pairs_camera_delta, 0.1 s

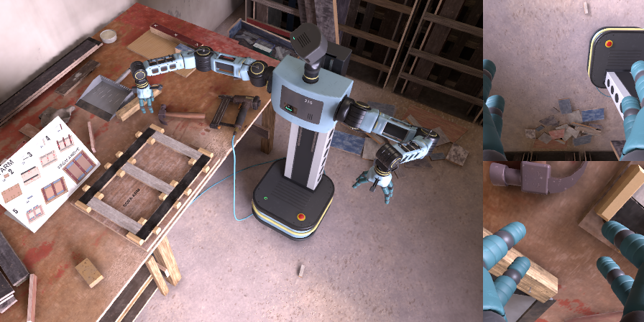R -463 -278 2008, 1 59 81, 8 81 -59, 64, tips 18 -40 131, 19 40 131, -19 40 131, -19 -41 131. L 509 112 1568, 1 58 81, -85 -43 32, 112, tips 19 66 131, 19 -66 131, -19 -66 131, -19 66 131. Base. Camera 2382, -1 -59 -81

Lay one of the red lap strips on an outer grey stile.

R: position x=+0 y=+0 z=+1 rotation rx=+0.0 ry=+0.0 rz=+0.0 grip=-1 index index_x=+0 index_y=+0 index_z=+0 middle middle_x=+0 middle_y=+0 middle_z=+0 ring ring_x=+0 ring_y=+0 ring_z=+0 | L: position x=+0 y=+0 z=+0 rotation rx=-0.1 ry=+0.1 rz=-0.1 | base forward=+0 left=-15 turn_left=-3.0
